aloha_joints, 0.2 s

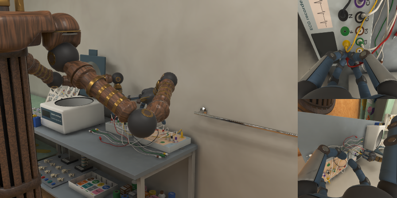R joints 86 60 -90 120 102 -80 -12, 515 -252 272, 0 71 -71, 71 50 50, 12, tips 0 -16 162, 145 0 159, 0 16 163, -144 0 160. L joints 35 59 -79 74 57 -91 74, 778 218 88, 0 0 -100, -78 -62 0, 5, tips 0 12 177, 12 -1 178, 0 -12 178, -13 0 178. Torso joints 433. Base. Camera -650 -1413 755, 71 66 -24, 68 -73 -1
[0.615, 1.022, -1.370, 1.295, 0.989, -1.587, 1.292, 0.03, 0.000, 0.012, 0.177, 0.012, -0.001, 0.178, 0.000, -0.012, 0.178, -0.013, 0.000, 0.178, 1.501, 1.051, -1.574, 2.100, 1.774, -1.392, -0.213, 0.06, 0.000, -0.016, 0.162, 0.145, 0.000, 0.159, 0.000, 0.016, 0.163, -0.144, 0.000, 0.160, 0.433, 0.000, 0.000, 0.000]

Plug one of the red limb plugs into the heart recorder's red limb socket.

[0.614, 1.015, -1.373, 1.286, 0.986, -1.580, 1.287, 0.00, 0.000, -0.012, 0.159, -0.024, 0.000, 0.147, 0.000, 0.023, 0.148, 0.024, 0.000, 0.147, 1.497, 1.054, -1.570, 2.099, 1.776, -1.393, -0.210, 0.06, 0.000, -0.016, 0.162, 0.147, 0.000, 0.157, 0.000, 0.016, 0.163, -0.146, 0.000, 0.157, 0.431, 0.000, 0.000, 0.000]
